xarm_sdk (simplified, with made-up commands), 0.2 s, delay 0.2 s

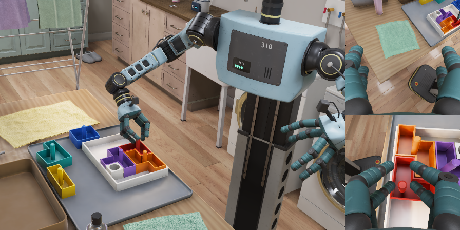R 310 -311 945, 21 72 -66, 96 -27 1, 22, tips 19 -20 131, 19 18 131, -19 20 131, -19 -20 131. L 452 290 1207, 34 -66 -67, -80 -58 16, 112, tips 19 66 131, 19 -66 131, -19 -66 131, -19 66 131. Base. Camera 1326 548 1719, -73 -52 -45, -60 79 6
right.set_servo_cartesian([309.6, -311.1, 945.1, 179.4, -48.5, 74.9])
right.set_gripper_position(166)
right.move_thumb(18.6, -19.6, 131.2)
right.move_index(18.6, 18.5, 131.2)
right.move_middle(-18.6, 19.8, 130.9)
right.move_ring(-18.6, -19.9, 131.0)
left.set_servo_cartesian([452.0, 289.6, 1207.2, 166.5, -46.7, -44.3])
left.set_gripper_position(850)
left.move_thumb(18.6, 66.1, 131.0)
left.move_index(18.6, -66.1, 131.0)
left.move_middle(-18.6, -66.1, 131.0)
left.move_ring(-18.6, 66.2, 131.0)
base.move(0.0, 0.0, 0.0)

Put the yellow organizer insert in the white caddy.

right.set_servo_cartesian([309.4, -310.8, 955.6, 179.4, -48.5, 74.9])
right.set_gripper_position(197)
right.move_thumb(18.6, -20.7, 131.2)
right.move_index(18.6, 21.4, 131.0)
right.move_middle(-18.6, 21.1, 130.8)
right.move_ring(-18.6, -21.0, 131.0)
left.set_servo_cartesian([451.7, 289.6, 1207.3, 166.6, -46.8, -44.4])
base.move(0.0, -0.1, 0.0)
